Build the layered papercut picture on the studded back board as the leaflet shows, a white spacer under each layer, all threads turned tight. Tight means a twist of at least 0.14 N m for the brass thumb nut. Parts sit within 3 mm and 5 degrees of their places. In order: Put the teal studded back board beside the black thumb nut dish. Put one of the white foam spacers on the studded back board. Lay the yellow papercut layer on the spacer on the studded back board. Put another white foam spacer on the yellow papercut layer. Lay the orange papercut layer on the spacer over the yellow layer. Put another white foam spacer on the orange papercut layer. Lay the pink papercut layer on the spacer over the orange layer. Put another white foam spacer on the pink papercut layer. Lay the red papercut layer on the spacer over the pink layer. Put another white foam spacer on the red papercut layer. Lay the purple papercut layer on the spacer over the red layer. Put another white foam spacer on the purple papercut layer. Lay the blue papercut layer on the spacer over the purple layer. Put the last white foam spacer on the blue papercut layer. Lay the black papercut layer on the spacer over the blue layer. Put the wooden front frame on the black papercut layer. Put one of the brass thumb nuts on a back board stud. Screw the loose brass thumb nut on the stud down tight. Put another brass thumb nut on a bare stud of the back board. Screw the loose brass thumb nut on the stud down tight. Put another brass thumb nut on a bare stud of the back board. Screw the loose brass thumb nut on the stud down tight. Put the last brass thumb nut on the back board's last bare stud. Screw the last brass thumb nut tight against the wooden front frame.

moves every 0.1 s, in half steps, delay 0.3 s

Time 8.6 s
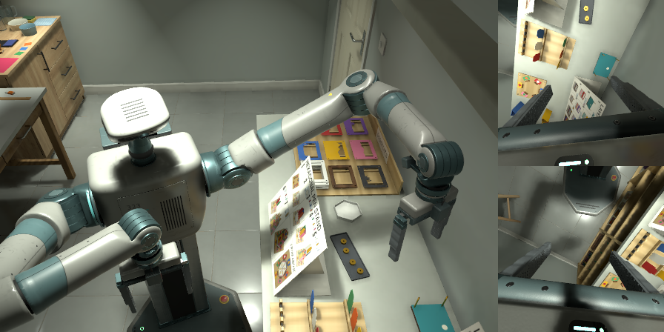C542 R441724380500600500593500536128e373656331 L601702404504600493588500548128e574645492

L556536578497492502500e507544551
L552542576497492502500e507548548
L547548572498494504500e509552542
L544556567498496504500e509556539
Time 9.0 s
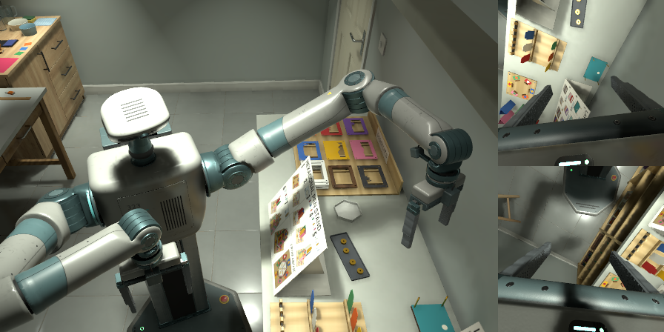C542 R441724380500600500593500536128e372656331 L612706416504599490585502553128e575652502

L539562560498498504500
L533570555499500506500
L528574546499500506500e513566523
L521578536499502506500e516570513
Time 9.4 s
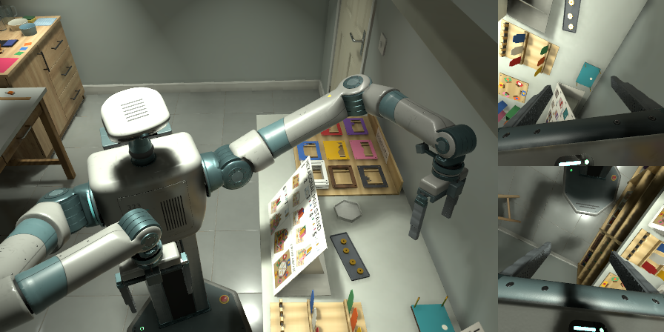C542 R441724380500600500593500536128e372656331 L620714428502599488583505555128e577661510

L518578527499506506500e515572509
L512580518500508507500e518574498
L508580509502510506500e518572491
L503580498502510506500e520572482
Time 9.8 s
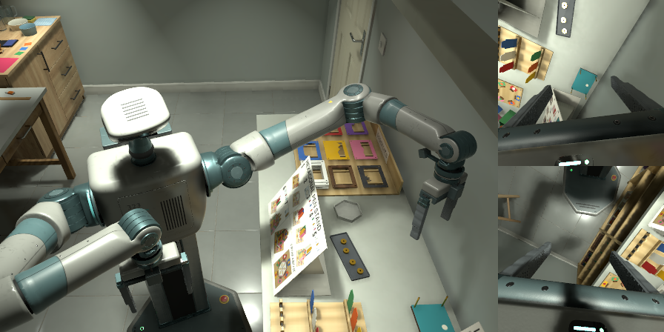C542 R441724380500600500593500536128e372656331 L625725435499599487583509555128e578669513

L501576490501512504500e518572481
L498572482501514504500e518568474
L495568474501516502500e520562468
L494562468501518502500e519554464
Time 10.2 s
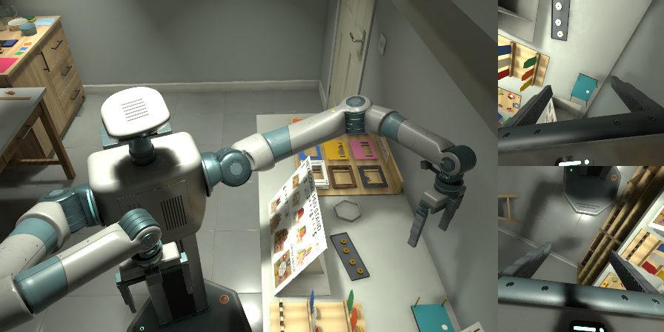C542 R441724380500600500593500536128e372656331 L628741436493599487586513550128e581683513

L492556462503518501500
L493550459503518501500
L492544455503520498500
Re502502499 L491538453503520498500e515532450
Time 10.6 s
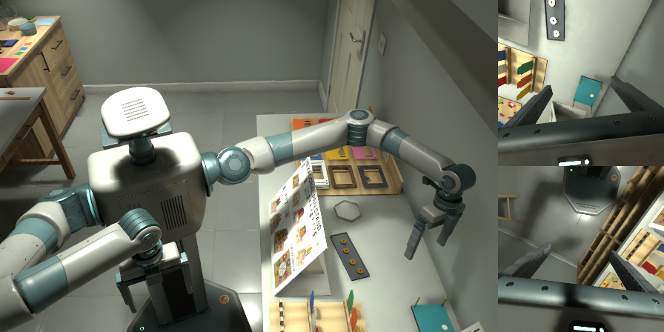C542 R441724380500600500593500536128e372656331 L628751433490599488589514543128e583691509

L493530452502520496500e514524448
L494522451502520496500e514518448
L494518447504522495500e513516444
L494512451503520493500e513510446
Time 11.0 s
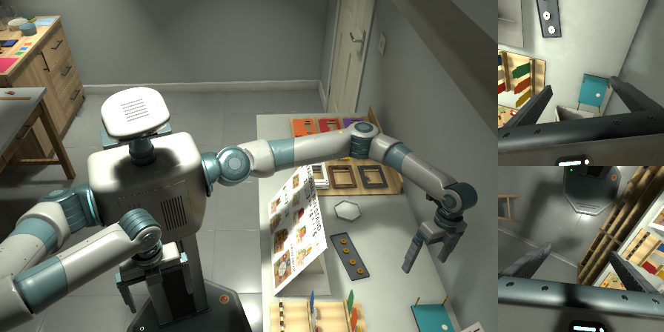C542 R441724380500600500593500536128e372656331 L627760426489599491593514533128e585697502

L496508454504518492500e510504450
L496504457503516493500e508500454
L498500461504516492500e507502452
L499496465503514493500e508496457
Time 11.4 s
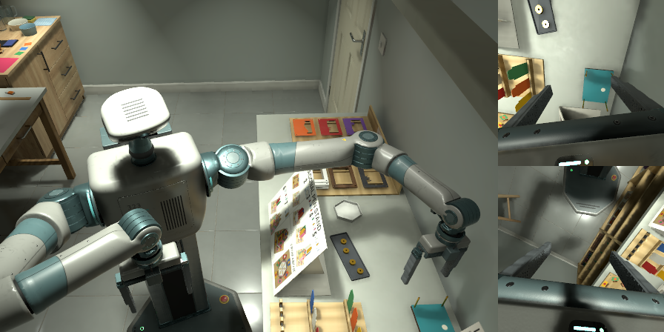C542 R441724380500600500593500536128e372656331 L626764416491599494597510521128e587700492

L500492467503514493500
L500490471503512493500
L500490474503512493500
L500490478503510493500e505492471
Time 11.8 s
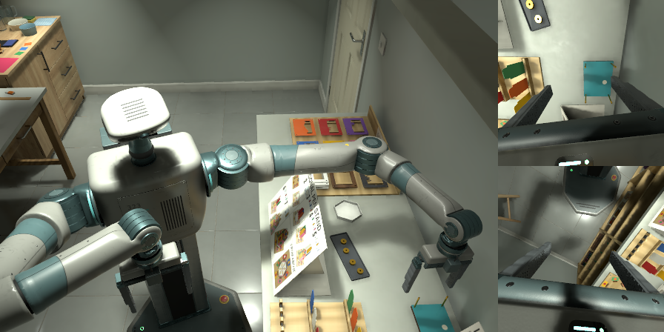C542 R441724380500600500593500536128e372656331 L626764410494600497599506512128e588699486

L500490481503508493500e502490475
L502490484501506494500e502490477
L500492488502506496500e501496480
L500494493501504497500e502496484
